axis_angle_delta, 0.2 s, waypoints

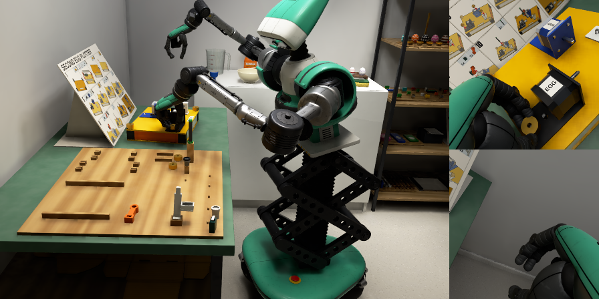R 481 -418 1054, 0 0 -100, 92 -39 0, 26, tips 15 26 124, 24 68 125, 7 67 125, -10 40 66, -22 39 59. L 553 76 912, -10 -14 -99, -81 59 0, 14, tips 14 -30 124, 23 -62 124, 6 -57 123, -10 -43 56, -22 -41 51. Base. Camera 684 1410 1378, -21 -90 -38, -98 21 3

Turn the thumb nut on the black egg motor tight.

right position: 0.0 -0.1 -0.1; rotation: 0.96 0.26 0.06 0.1; thumb: 0.0 0.0 0.0; ring: 0.0 0.0 0.0; little: 0.0 0.0 0.0
left position: -0.2 -0.6 0.1; rotation: 0.00 -0.02 -1.00 6.9; gripper: 0.0; thumb: -0.2 -3.0 -1.2; index: -0.1 1.2 -0.4; middle: -0.1 0.6 -0.3; ring: 0.0 0.0 0.0; little: 0.0 0.0 0.0
base: 0.0 0.0 0.0
